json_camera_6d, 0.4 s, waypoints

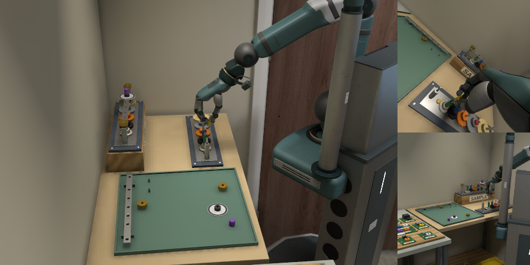R 33 -43 1518, 1 87 49, -100 2 -3, 6, tips 15 36 124, 24 58 125, 7 58 125. Base. Camera 1641, 0 -87 -49
{"arm": {"position": [0.033, -0.043, 1.518], "rotation": [0.038, 0.489, -0.871, -0.999, 0.023, -0.031], "gripper": 0.006, "thumb": [0.015, 0.036, 0.124], "index": [0.024, 0.058, 0.125], "middle": [0.007, 0.058, 0.125]}, "base": [0.000, 0.000, 0.000]}

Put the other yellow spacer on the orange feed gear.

{"arm": {"position": [0.015, -0.069, 1.586], "rotation": [-0.125, 0.493, -0.861, -0.992, -0.063, 0.109], "gripper": 0.000, "thumb": [0.016, 0.041, 0.123], "index": [0.023, 0.056, 0.125], "middle": [0.006, 0.055, 0.124]}, "base": [0.000, 0.000, 0.000]}
